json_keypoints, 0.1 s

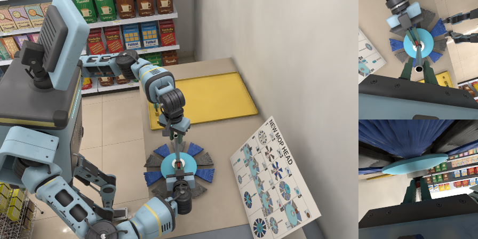R 507 -135 68, -1 94 -33, -100 -1 0, 13. L 507 -109 231, 0 1 -100, -82 58 0, 27. Base. Camera 507 -802 1073, 2 69 -73, 100 -8 -5
{"right": {"points": [508.4, -247.9, 107.7, 523.5, -134.4, 68.4, 491.0, -134.7, 68.4]}, "left": {"points": [507.1, -110.3, 351.3, 488.4, -95.2, 231.5, 526.6, -122.2, 231.2]}, "base": [0.0, 0.0, 0.000]}

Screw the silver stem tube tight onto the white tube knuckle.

{"right": {"points": [508.4, -248.0, 107.6, 520.8, -134.5, 68.3, 493.6, -134.8, 68.3]}, "left": {"points": [508.8, -109.0, 351.6, 485.6, -104.8, 231.6, 531.8, -112.3, 231.5]}, "base": [0.0, -0.1, 0.000]}
